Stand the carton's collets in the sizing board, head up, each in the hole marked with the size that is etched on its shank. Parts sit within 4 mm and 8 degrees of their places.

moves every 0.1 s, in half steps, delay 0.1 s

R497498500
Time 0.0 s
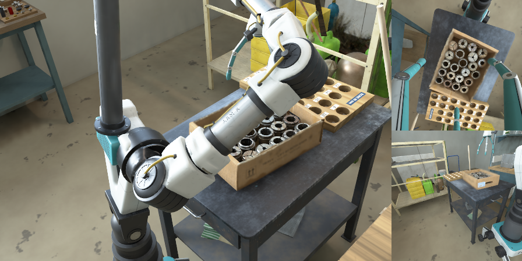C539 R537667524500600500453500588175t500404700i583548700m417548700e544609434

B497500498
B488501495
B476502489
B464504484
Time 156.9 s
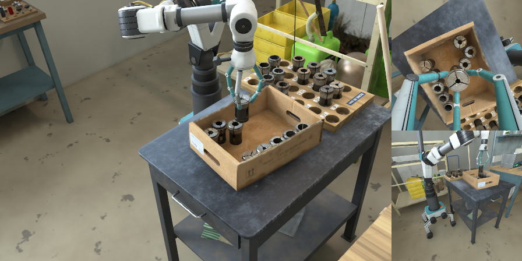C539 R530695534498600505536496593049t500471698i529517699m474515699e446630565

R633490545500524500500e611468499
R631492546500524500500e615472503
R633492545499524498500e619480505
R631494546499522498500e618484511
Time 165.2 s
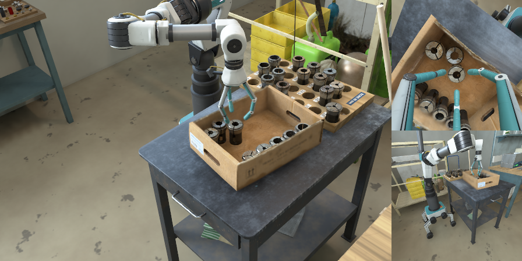C539 R519720542500600500572500569063t500462700i533519700m468519700e430642566

R500544503
R500534503
R501526502t500502500i498498500m502499500
R500518503t500505499i495497499m505497499
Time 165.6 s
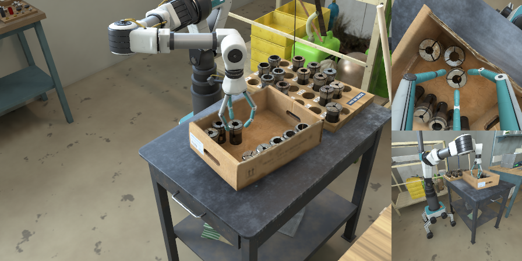C539 R519728542500600500572500569063t500462700i533519700m468519700e430647565

R500512503t500502500i498499500m501499500
hold
hold
hold
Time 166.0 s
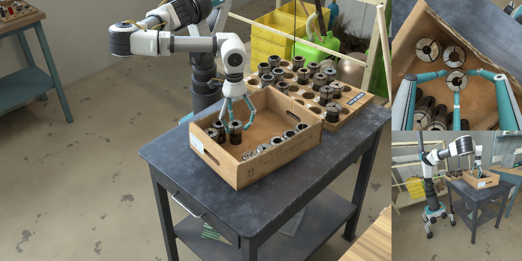C539 R519730542500600500572500569059t500465700i531518699m469518700e430647564

Rt500501500m501500500
Rt500506499i493496499m508496499
Rt500502500i498499500m502499500
Rt500504499i496497499m504497499
Rt500509498i490494497m511494497
Rt500514496i483490495m517490495
R500490503t500519495i477487493m524486493
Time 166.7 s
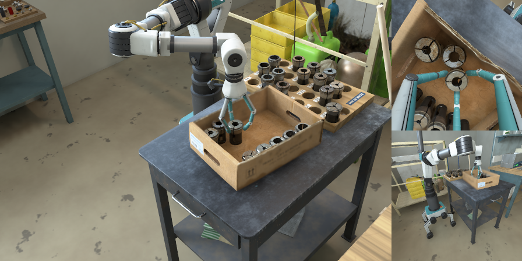C539 R519730542500600500572500569051t500469699i528516699m473516699e430647564

R500476503t500519495i476486493m525485492
R501448502t500519495i475486492
R501416502
R502384503m525485492e499466508
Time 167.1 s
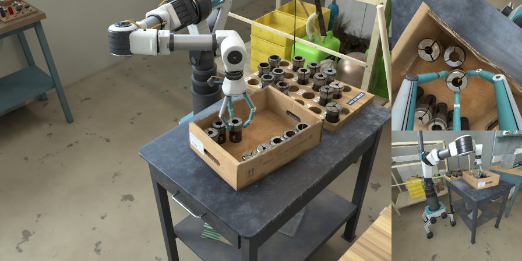C539 R519724542500600500572500569049t500470698i527516699m473516699e429646565

R502364506e503456510
R516364518e521448507
R543380535e538444503
R575410556e564440497
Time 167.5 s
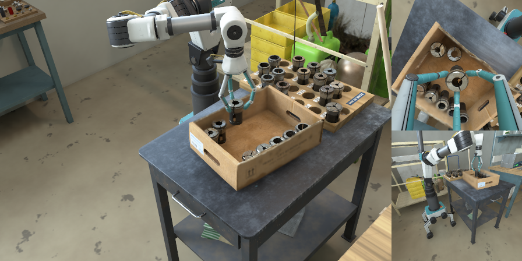C539 R521703544500600500572500569049t500470698i527516699m473516699e432637566

R597442571e583440495
R610468581e593448495
R613484584e597454497
R614492586e604462499
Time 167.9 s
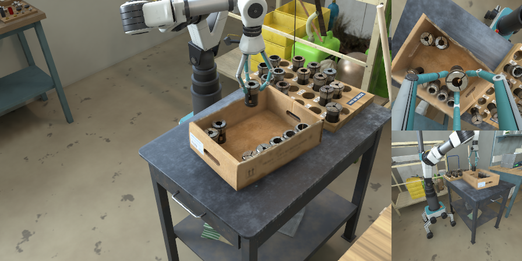C539 R539696556500600500572500569049t500470698i527516699m473516699e448627565

R614494586e606462505
R614494586e610466510
R614494586e610474513
R614496586e612476519
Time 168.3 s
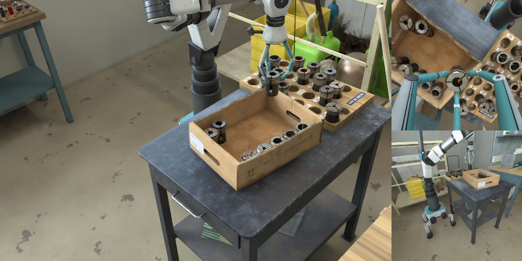C539 R559695570499600500572500569049t500470698i527516699m473516699e468620567

R613498584e613482523
R606506582e608492524
R597516574e597500523
R573524557e575506517
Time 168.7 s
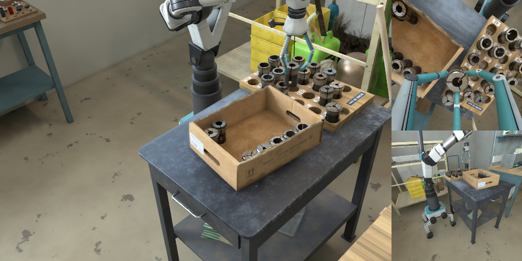C539 R578697584499600500572500569049t500470698i527516699m473516699e488617571

R543524535
R519518518
hold
hold
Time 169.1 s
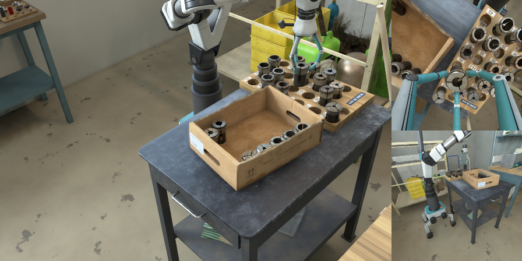C539 R584702588500600500572500569049t500470698i527516699m473516699e494618573

Ri476485492m526486491
hold
hold
R500510503
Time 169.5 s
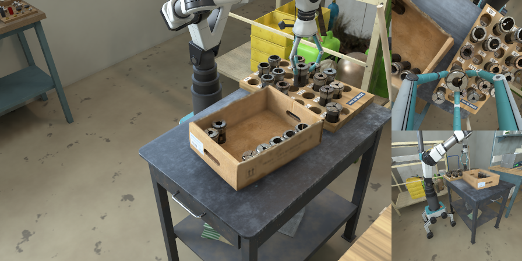C539 R584702588500600500572500569049t500470698i527516699m474516699e494618573

R500530503500500497500
R497564502e500528484
R497586502500500497500e502538480
R498590504500498497500e507544479
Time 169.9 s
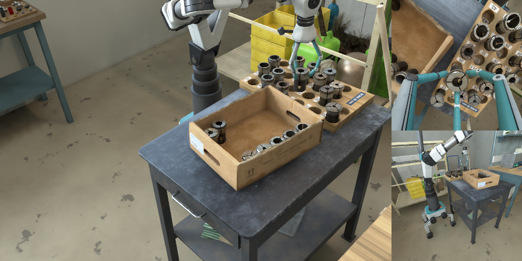C539 R584711588501600501572499569049t500470698i527516699m474516699e494622570

R501580504e506540482
R501562504t500518496i474486492m525485492e510534487
R500550503e507528489
R498542504e508520494
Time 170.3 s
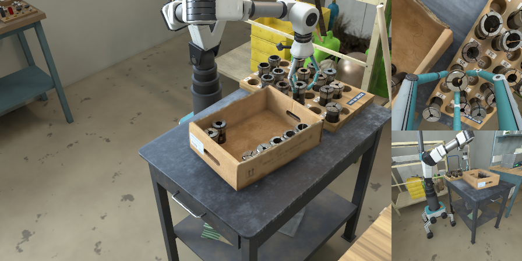C539 R584724588502600501572498570049t500470698i527516699m474516699e495628568

R498534504
R500522503
hold
hold
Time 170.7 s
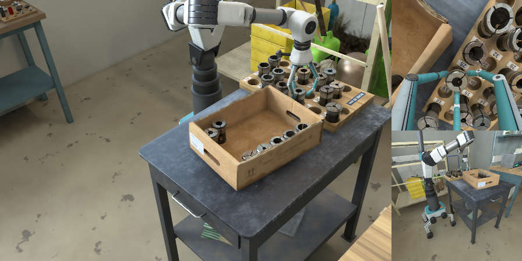C539 R584730588502600501572498570049t500470698i527516699m473516699e496630568

hold
R500498503500502500500t500514497i481490495m519489494
R500496503t500505499i493496499m507496499
R500484503t500499500i501500500m499500500
R498468504t500498500i501500500m499500500
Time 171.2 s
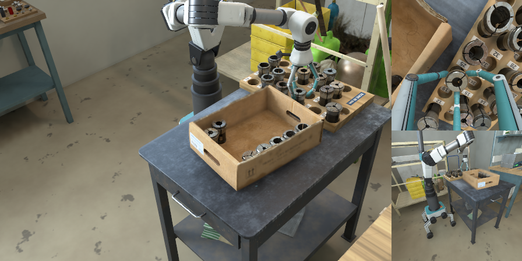C539 R584730588502600501572498569051t500469698i527517699m472516699e496630568

R497434502t500498500i501500500m499501500
R492408499500502500500t500499500i501501500m499501500e476464509
R464404483500508500500t500497500i502501500m498502500e448460503
R433416467501516502500i503502500m497501500e423470493
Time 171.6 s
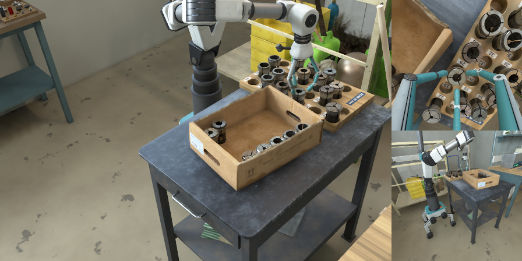C539 R583719588503600501573498569056t500466699i530517699m470518699e492624569

R402442450501524502500t500497501m497501500e392482483
R386466440500532503500i502501500e383496481
R381486436500536503500e377506483
R379494438500538503500t500499500e376516486
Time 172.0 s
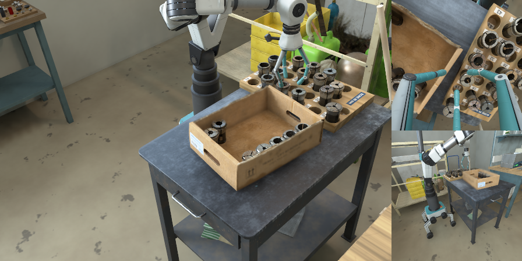C539 R567710579502600501582498557063t500463700i532519699m467519699e472622566

R379496438500538503500e376520491
R379496438498536501500e377528496
R379498438500536503500e378536500
R379500438500538503500e378544505
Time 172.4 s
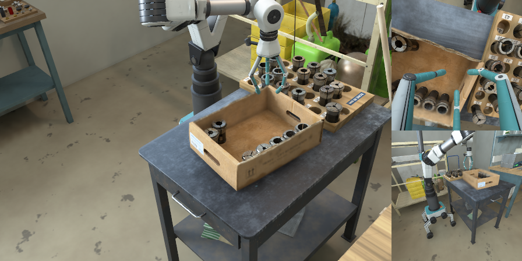C539 R545709567502600500593498537064t500462700i533519699m467519699e450626565

R381498436500538503500e385548510
R381498436500538503500e388566510
R379502438500536503500e390580513
R382508438500534503500
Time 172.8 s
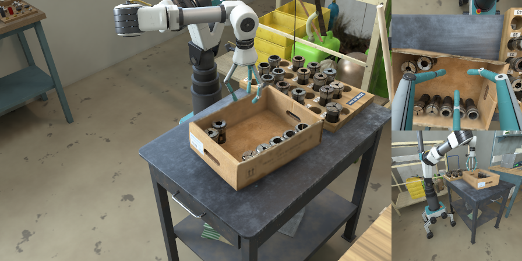C539 R524709556502600501599498515064t500462700i533519699m467519699e430637567

R392520445500526503500
R410528454500518503500
R439532472
R468526485
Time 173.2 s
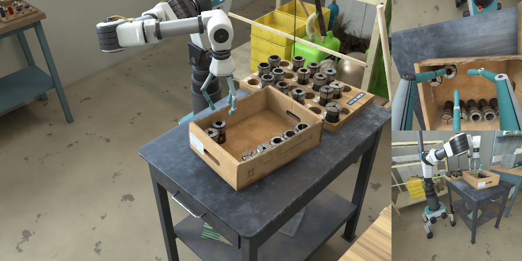C539 R506713546501600501600499500064t500462700i533519699m467519699e417649571

R489516496
hold
hold
hold
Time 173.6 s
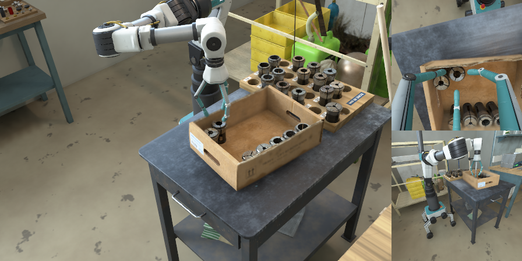C539 R504717545500600501600500500064t500462700i533519699m467519699e416650571

hold
R501504504
R501514504497500500500
R501532504
R500546503
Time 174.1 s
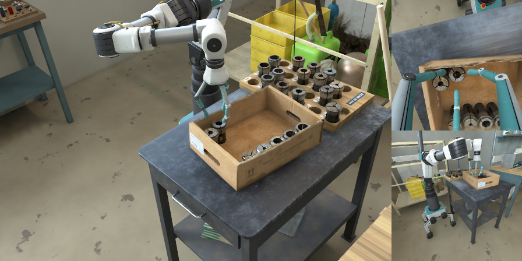C539 R504719545500600500600500500064t500462700i533519699m467519699e415651571

R501550502
R500546503
R500536503
R499528506t500502500i498499500m502499500
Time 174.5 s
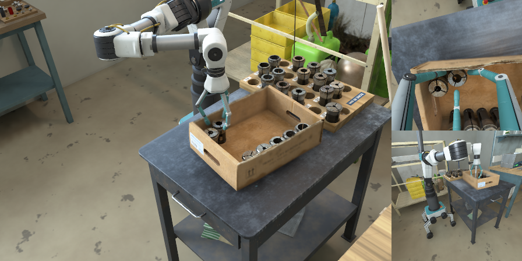C539 R504727545500600500600500500062t500464699i533519699m467519699e415653571

R499520506t500503500i495497500m505497500
R498518507t500507499i489493498m512493498
Rt500513497i481489495m519489495
R498506507499502498500t500519495i473484492m524486492
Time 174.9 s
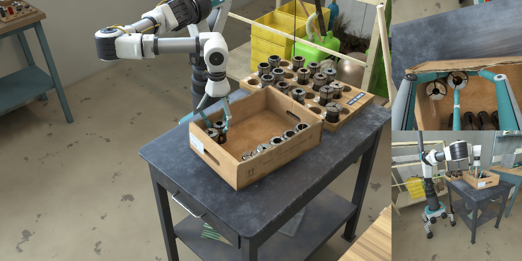C539 R504730544499600500600501501053t500468698i530518699m472516699e416653570

R496492508t500517496
R498474507i475485493
R498440507
R498402507i475484492
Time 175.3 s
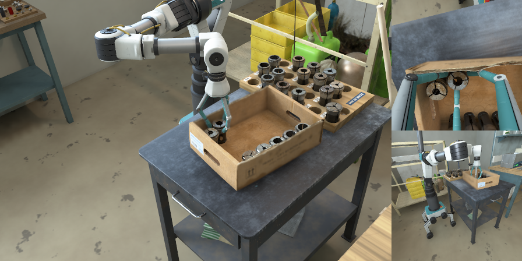C539 R504727545499600500600501501052t500469698i529518699m472516699e416653570

R501374504499500498500
R507362505499496498500
R529370520500484500500
R554386536500472500500e551436487
